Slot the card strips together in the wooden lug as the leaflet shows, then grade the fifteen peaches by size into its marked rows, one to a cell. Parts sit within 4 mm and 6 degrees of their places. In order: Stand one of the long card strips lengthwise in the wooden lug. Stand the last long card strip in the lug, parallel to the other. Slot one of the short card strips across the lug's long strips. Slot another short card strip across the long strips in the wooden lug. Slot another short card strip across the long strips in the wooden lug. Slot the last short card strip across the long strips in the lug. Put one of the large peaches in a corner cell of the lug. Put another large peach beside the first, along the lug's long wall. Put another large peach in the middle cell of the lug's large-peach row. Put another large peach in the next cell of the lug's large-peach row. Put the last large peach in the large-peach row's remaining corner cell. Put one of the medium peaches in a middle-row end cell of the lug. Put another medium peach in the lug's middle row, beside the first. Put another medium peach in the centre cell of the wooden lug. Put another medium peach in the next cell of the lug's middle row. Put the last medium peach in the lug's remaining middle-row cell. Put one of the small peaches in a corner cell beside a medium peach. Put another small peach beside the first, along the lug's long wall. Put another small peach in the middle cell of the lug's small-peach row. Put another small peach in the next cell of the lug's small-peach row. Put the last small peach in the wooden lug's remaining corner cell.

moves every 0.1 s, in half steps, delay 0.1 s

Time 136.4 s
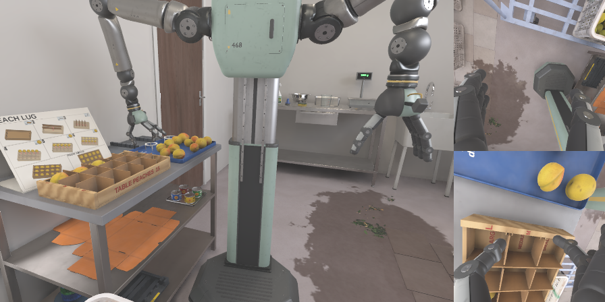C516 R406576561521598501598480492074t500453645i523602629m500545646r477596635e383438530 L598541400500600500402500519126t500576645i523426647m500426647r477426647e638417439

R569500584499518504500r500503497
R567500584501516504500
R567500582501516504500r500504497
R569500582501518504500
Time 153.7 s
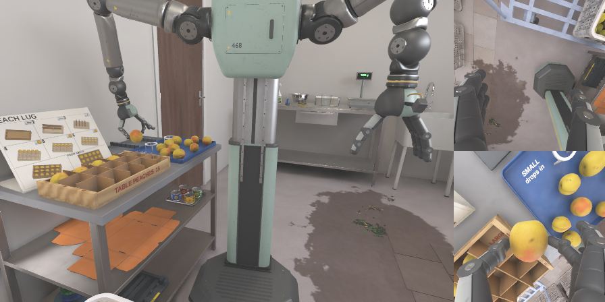C516 R387570564524596513584472547056t500461645i523578644m500535646r477586642e384431522 L598541400500600500402500519126t500576645i523426647m500426647r477426647e638417439

R470514434500526500500
R481540456500518500500
R490562475500510500500
R500568492
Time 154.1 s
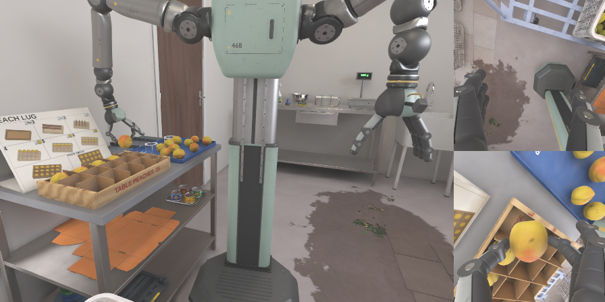C516 R381575552526596510591472532056t500461645i523578644m500535646r477586642e383433523 L598541400500600500402500519126t500576645i523426647m500426647r477426647e638417439

R508562502
R511548505
R511528505
R507512504
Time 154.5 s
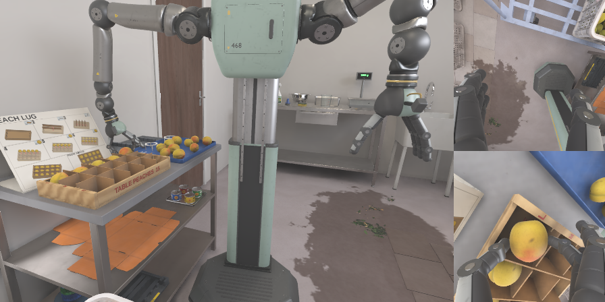C516 R382589551527596509591472530056t500461645i523578644m500535646r477586642e382445529 L598541400500600499402500519126t500576645i523426647m500426647r477426647e638417439

hold
R502498501
hold
Rt500510499m500485498
Rt500503500m500495500r500501500
